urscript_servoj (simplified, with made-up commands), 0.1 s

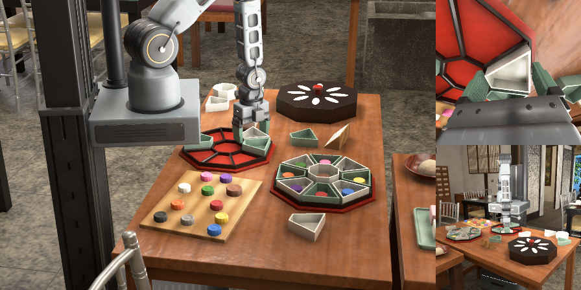R joints -29 47 129 5 3 85, 331 151 36, 0 1 -100, 88 48 0, 83. Torso joints 545. Base. Camera 192 -1629 834, 2 91 -42, 100 -3 -2
servoj([-0.5057, 0.8173, 2.2601, 0.0810, 0.0610, 1.4921])
rq_move(31)
set_torso([0.545])
set_base([0.000, 0.000, 0.0000])

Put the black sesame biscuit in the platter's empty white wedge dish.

servoj([-0.5057, 0.8085, 2.2642, 0.0784, 0.0658, 1.4946])
rq_move(17)
set_base([0.000, 0.000, -0.0002])
